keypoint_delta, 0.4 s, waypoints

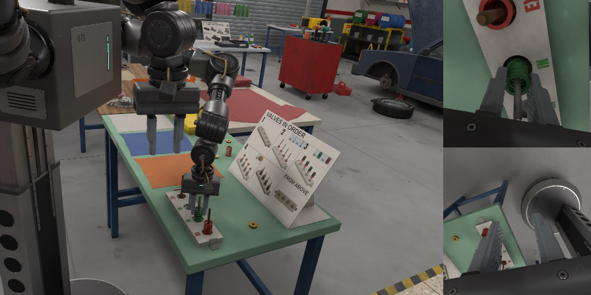R -78 285 612, 0 100 0, -93 0 -36, 36. L -2 646 938, 0 100 0, -100 0 0, 24. Base. Camera 697, 4 41 91, 99 -11 0

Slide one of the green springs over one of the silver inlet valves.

R501500501500500500500500499 L500502500524500500475500500 B500500501
